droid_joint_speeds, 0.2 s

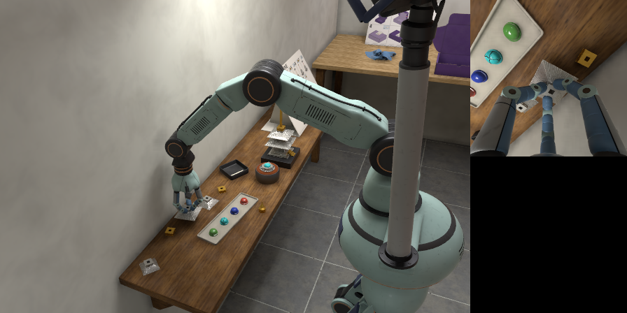R joints -9 54 76 -1 45 2, 591 102 65, 0 0 -100, 99 15 0, 17, tips 0 -12 145, 17 7 147, -18 8 147. Torso joints 309. Base. Camera -68 991 961, 39 -74 -54, -90 -44 -5

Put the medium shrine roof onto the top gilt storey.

[0.24, -0.26, 0.29, 0.03, -0.03, -0.22, 0.98, 0.000, 0.000, 0.000, 0.001, 0.006, 0.000, 0.000, 0.000, 0.000, 0.000, 0.000, 0.000, 0.00]
